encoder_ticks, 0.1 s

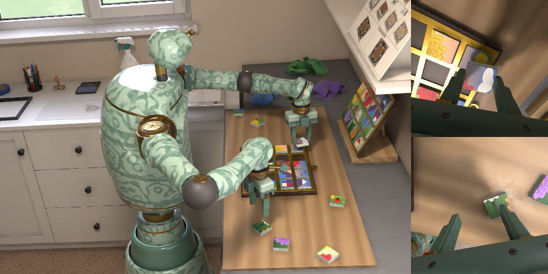R joints 100 67 -98 129 -125 102 2, 385 -276 71, -1 0 -100, 48 -88 0, 64. L joints 82 22 -67 79 116 -126 19, 564 124 73, 0 -1 -100, 98 22 0, 46. Torso joints 292. Base. Camera 351 -1604 1099, -8 86 -50, 100 4 -8
3191,2805,933,3515,622,3209,2075,64,2976,2299,1284,2951,3363,610,2266,46,292,0,0,2048

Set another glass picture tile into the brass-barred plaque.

3202,2858,915,3497,618,3205,1938,64,2970,2251,1274,2957,3361,604,2211,44,292,0,0,2048
